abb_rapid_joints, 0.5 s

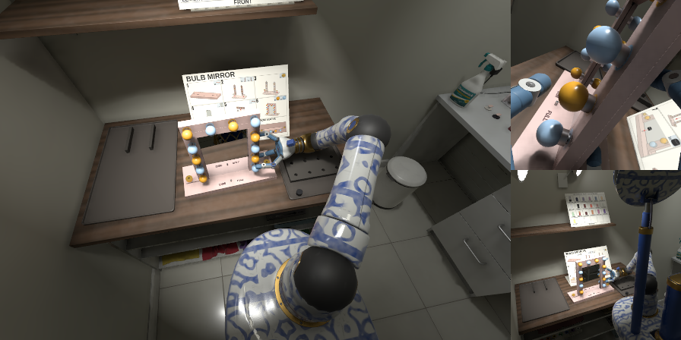R joints 37 73 22 80 50 90 -56, 521 52 116, -8 100 0, 100 8 1, 108, tips 0 -58 147, 57 29 146, -56 30 145. Torso joints 583. Base. Head -10 55. Camera 11 139 756, 56 -10 -82, -17 -99 0
MoveAbsJ [37.3,73.2,22.5,80.4,49.6,89.9,-55.8], vmax, fine, tool0;
g_MoveTo 108.2;
Set_thumb [0.0,-58.1,146.7];
Set_index [57.1,29.5,145.5];
Set_middle [-56.5,29.8,145.4];
Set_torso [582.6];
Set_base [0.0,0.0,0.0];
Set_head [-9.8,55.2];

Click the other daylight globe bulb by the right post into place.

MoveAbsJ [37.0,73.9,23.0,78.7,48.4,89.0,-59.5], vmax, fine, tool0;
g_MoveTo 128.9;
Set_thumb [0.0,-73.8,146.8];
Set_index [63.8,37.1,146.5];
Set_middle [-64.0,37.0,146.4];
Set_head [-9.7,55.2];
